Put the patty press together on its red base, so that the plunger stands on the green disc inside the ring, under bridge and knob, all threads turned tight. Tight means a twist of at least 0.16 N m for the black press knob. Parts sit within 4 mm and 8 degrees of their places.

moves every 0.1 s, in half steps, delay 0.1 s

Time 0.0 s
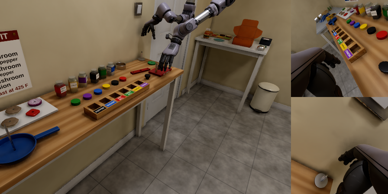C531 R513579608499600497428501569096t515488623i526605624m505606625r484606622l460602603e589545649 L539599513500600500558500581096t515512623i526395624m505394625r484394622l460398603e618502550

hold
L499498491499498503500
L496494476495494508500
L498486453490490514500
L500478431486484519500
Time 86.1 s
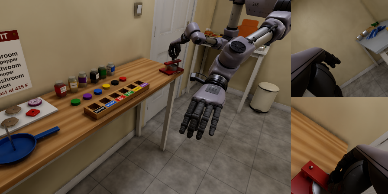C531 R559600568500600500426500567028t521524624i522568626m505567625r488561622l469562610e653571577 L539580347477588458548548574096t515512623i526395624m505394625r484394622l460398603e624507419

hold
hold
Rt501534487
Rt500526491i498482494m500493497
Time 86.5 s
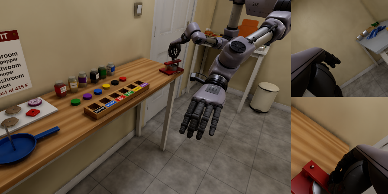C531 R559600568500600500426500567029t519524624i522568626m505568625r488561622l469562610e653571577 L539580347477588458548548574096t515512623i526395624m505394625r484394622l460398603e624507419

R499504498t500509498i499494499m500497499
Rt501500500i500501500m500499500
Rt501499500m500501500r500501500l500501500
R502502499i500501500r500502500l500502500
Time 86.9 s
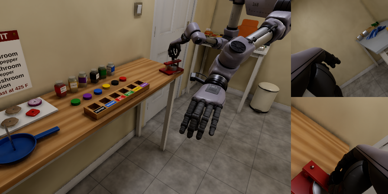C531 R559601568500600500426500567032t519522624i523570626m505569625r488561622l469562610e653571577 L539580347477588458548548574096t515512623i526395624m505394625r484394622l460398603e624507419

R502500499t501500500m500501500r500502500
Rt501498500i500502500m500503500r500504500l499503500
R499498498t499494500i501506500m500507500r499508500l498508500
R500494500t497492500i501509499m500510500r499514500l497513500
R500480500t496492500i501509499m500510500r499515500l497515500
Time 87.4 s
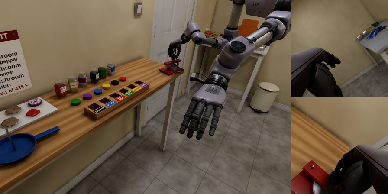C531 R559600568500600500426500567041t519519624i523575626m505575625r487568622l467569610e653571577 L539580347477588458548548574096t515512623i526395624m505394625r484394622l460398603e624507419

R503464501t497492500i501508499m500510500r499513500l497513499
R516442499t498493500i501506500r499509500l499507500
R535430499t499496500m500503500l499504500
R558434498i500501500
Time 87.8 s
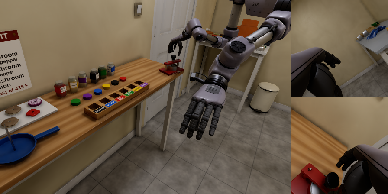C531 R562590568500600500426500567061t516509624i524585625m505586625r486584622l464584610e653571574 L539580347477588458548548574096t515512623i526395624m505394625r484394622l460398603e624507419

R573448498r500501500l500501500
R564466499
R543478500
R520488501
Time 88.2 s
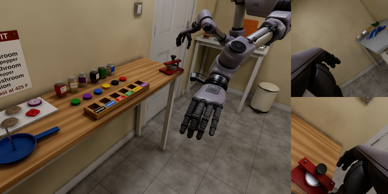C531 R575580568500600500426500567062t515508624i524585625m505586625r486585622l464586610e664570565 L539580347477588458548548574096t515512623i526395624m505394625r484394622l460398603e624507419

R507496500
hold
hold
hold
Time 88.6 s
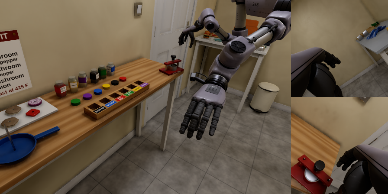C531 R577579568500600500426500567062t515508624i524585625m505586625r486585622l464586610e665569564 L539580347477588458548548574096t515512623i526395624m505394625r484394622l460398603e624507419

hold
hold
hold
hold
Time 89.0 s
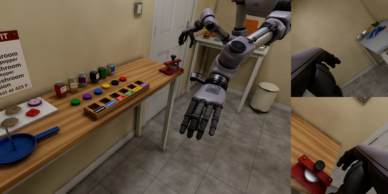C531 R577579568500600500426500567062t515508624i524585625m505586625r486585622l464586610e665569564 L539580347477588458548548574096t515512623i526395624m505394625r484394622l460398603e624507419

hold
hold
hold
hold
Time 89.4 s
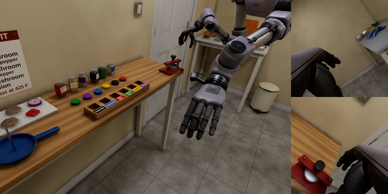C531 R577579568500600500426500567062t515508624i524585625m505586625r486585622l464586610e665569564 L539580347477588458548548574096t515512623i526395624m505394625r484394622l460398603e624507419

done
